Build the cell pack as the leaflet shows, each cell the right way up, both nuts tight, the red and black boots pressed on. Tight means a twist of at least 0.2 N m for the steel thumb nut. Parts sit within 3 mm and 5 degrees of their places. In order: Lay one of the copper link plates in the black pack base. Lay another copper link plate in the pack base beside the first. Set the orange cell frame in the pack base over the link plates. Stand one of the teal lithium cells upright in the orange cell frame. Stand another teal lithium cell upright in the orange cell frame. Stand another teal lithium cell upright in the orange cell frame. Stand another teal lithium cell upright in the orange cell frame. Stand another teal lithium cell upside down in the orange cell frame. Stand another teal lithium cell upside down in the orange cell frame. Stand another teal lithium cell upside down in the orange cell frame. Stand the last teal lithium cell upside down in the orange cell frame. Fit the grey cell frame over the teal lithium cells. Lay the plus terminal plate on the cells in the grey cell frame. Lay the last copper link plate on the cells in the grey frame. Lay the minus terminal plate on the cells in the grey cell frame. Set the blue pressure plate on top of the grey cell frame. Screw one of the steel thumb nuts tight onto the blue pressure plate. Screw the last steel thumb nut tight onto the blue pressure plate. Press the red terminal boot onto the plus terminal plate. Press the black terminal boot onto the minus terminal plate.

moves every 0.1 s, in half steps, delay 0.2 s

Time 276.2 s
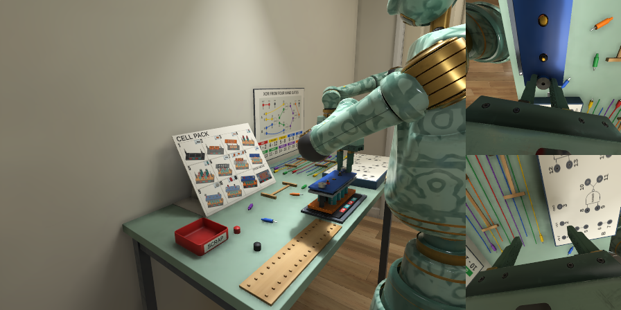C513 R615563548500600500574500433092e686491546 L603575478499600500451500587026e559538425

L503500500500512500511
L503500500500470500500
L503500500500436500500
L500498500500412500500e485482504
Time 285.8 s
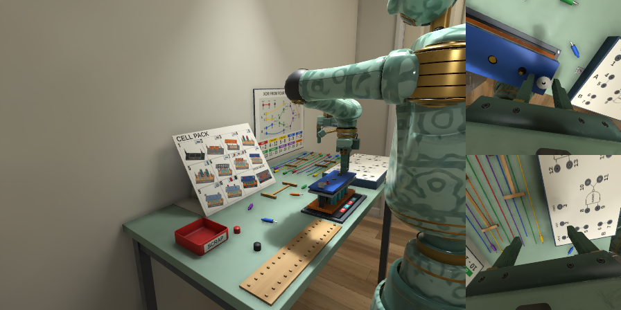C513 R615563548500600500574500433092e686490546 L603576478500600500553500585037e551498433

L499500498500532500500
L502498499500564500500e492526494
L502498499500588500500
L503498500502604499500
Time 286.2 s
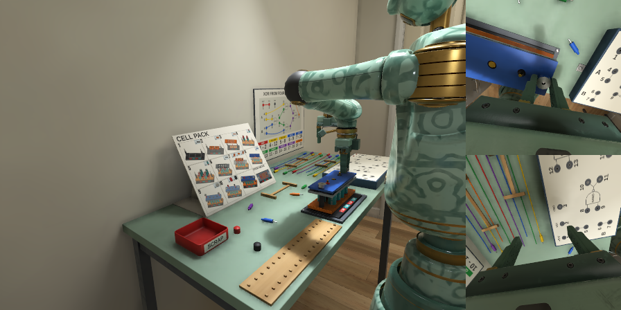C513 R615563548500600500574500433092e686490546 L603576478500600500561500579026e551499433

L503498500502610499500
L503498500500612500500
L503498500499612498500
L504498502500614497500e501538492
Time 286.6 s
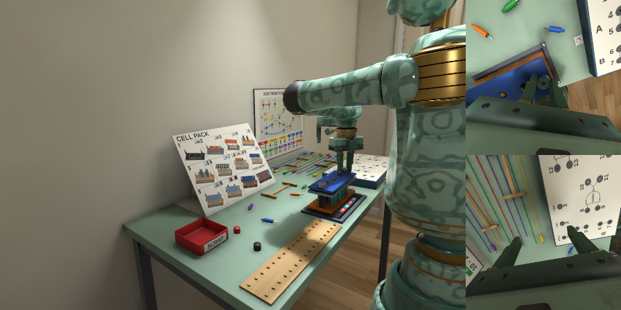C513 R615563548500600500574500433092e686491546 L603576478499600500598500520026e550505432

L504498502500612497500
L504498502500612497500
L503498500500612497500
L504498499500612497500e502536493
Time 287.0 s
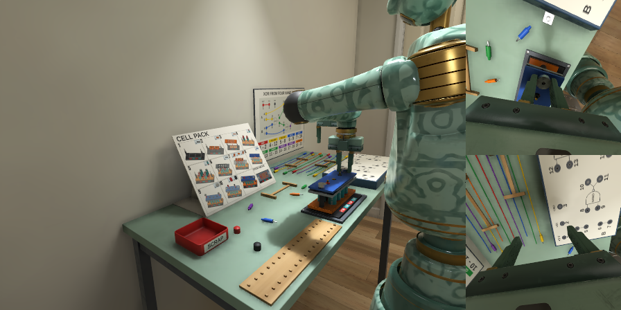C513 R615563548500600500574500433092e686490546 L603576478499600499581500442026e550512431

L504498499500612497500
L504498499500612497500
L504498499500612497500
L504498499500612497500e509532492
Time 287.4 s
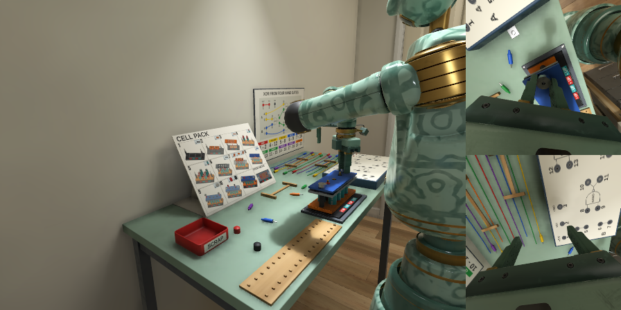C513 R615563548500600500574500433092e686491546 L603576478499600500513500401026e550518429

L504498499500612500500
L503498497500612500500
L502498499502614499500e510532494
L502498499502612499500
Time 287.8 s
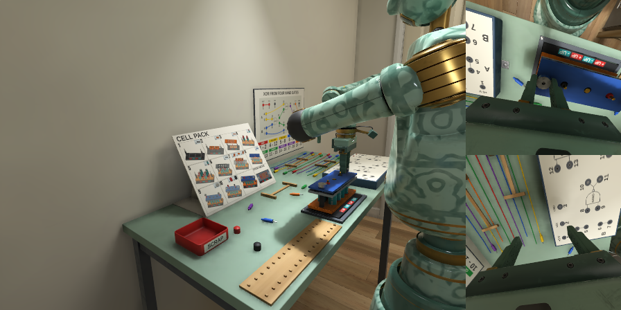C513 R615563548500600500574500433092e686491546 L603576478499600500429499430026e552524428

L502498499502612499500
L500498497502610499500e514530491
L499498498500612500500
L499498498500612500500
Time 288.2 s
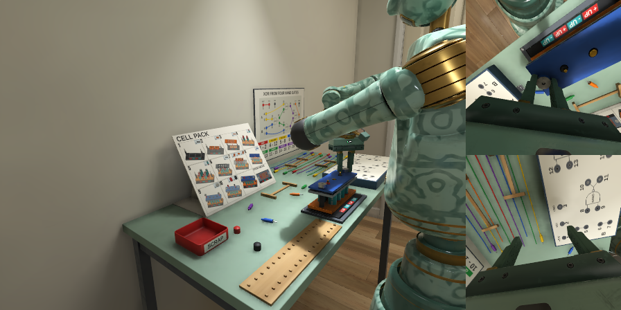C513 R615563548500600500574500433092e686491546 L603576478499600500400499495026e554530427

L500498500500612500500e518530493
L500498500500610500500
L500498500502598499500
L500498500502580499500
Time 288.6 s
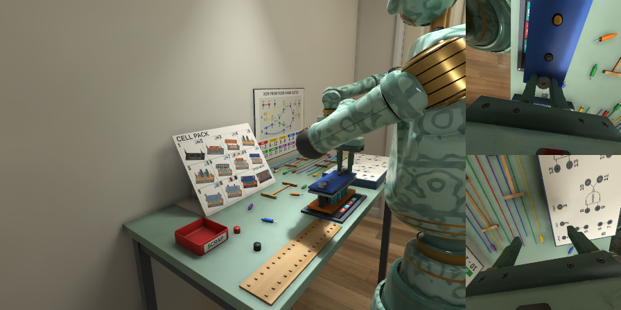C513 R615563548500600500574500433092e686491546 L603576478499600500428499569026e557536425

L500498500500548500500
L500498500500512500511e504506499
L500498500500470500500
L502498499500436500500
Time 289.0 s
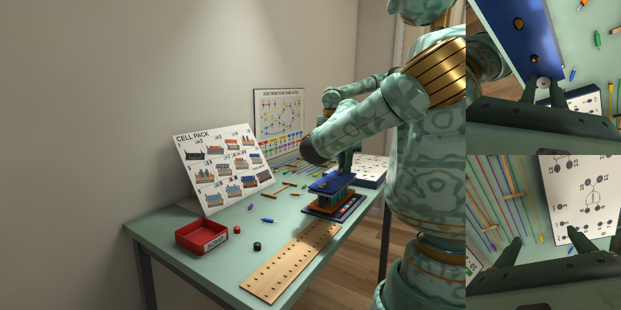C513 R615563548500600500574500433092e686491546 L603576478499600500477500597026e560540424

L499498498498410501500e484478506
L499498498499396498500
L502500499500390500500
L502500499500390500500e485472507
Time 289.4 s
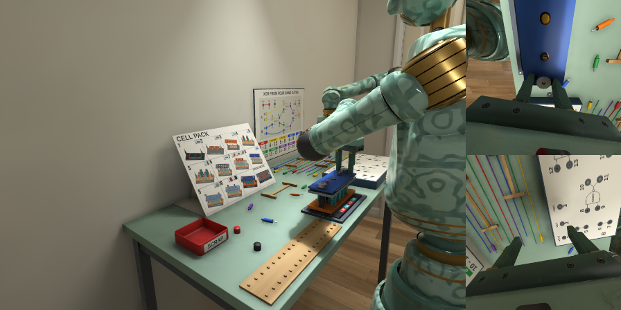C513 R615563548500600500574500433092e686491546 L603576478499600500433500575037e558538425

L502500499500388500500
L499500498500388500500e488474505
L500498500500388500500
L502498499499388498500
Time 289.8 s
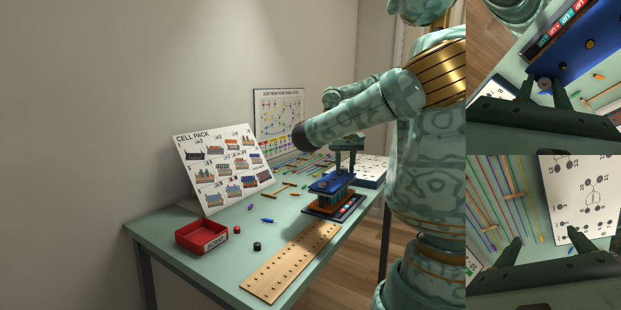C513 R615563548500600500574500433092e686491546 L603576478499600500401499513037e555532426

L502498499499388498500e491474508
L500498500498388501500
L502500499498388501500
L502498499500388500500e494474505
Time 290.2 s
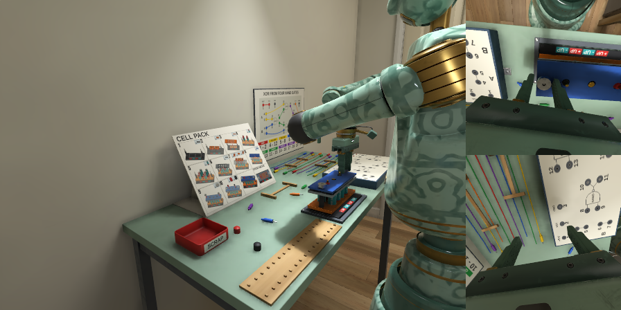C513 R615563548500600500574500433092e686491546 L603576478500600500430500428037e552526427

L500498497500388500500
L499500498500390500500
L500500500498390501500
L502498499498390501500e498474507
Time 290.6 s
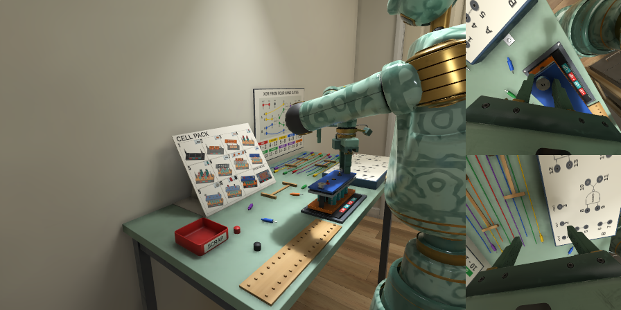C513 R615563548500600500574500433092e686490546 L603576478500600500505500400037e551519429

L502498499500388500500
L500500497500388500500
L500500500500388500500
L500500500500388500500e500474506
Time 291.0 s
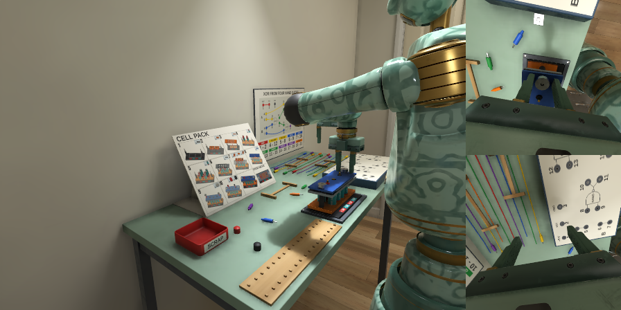C513 R615563548500600500574500433092e686491546 L603576478500600500576500435037e550513430

L500498500500390500500
L502498499500390500500
L502498499500388500500
L502500499500390500500e505474506
